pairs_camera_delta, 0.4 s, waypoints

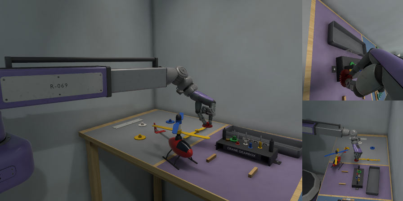R 235 89 915, 4 99 -16, 100 -4 4, 0, tips 15 39 122, 16 61 122, 7 33 76, -8 29 67, -16 30 59. Base. Camera 399, -3 -98 -22

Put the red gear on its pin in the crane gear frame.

position x=+68 y=-26 z=-57 rotation rx=+0.4 ry=-8.5 rz=-2.1 thumb thumb_x=+1 thumb_y=+8 thumb_z=-3 index index_x=+1 index_y=-7 index_z=-2 middle middle_x=+0 middle_y=+0 middle_z=-2 ring ring_x=+0 ring_y=+0 ring_z=-2 little little_x=+0 little_y=+1 little_z=+0 | base forward=+0 left=+0 turn_left=+0.0
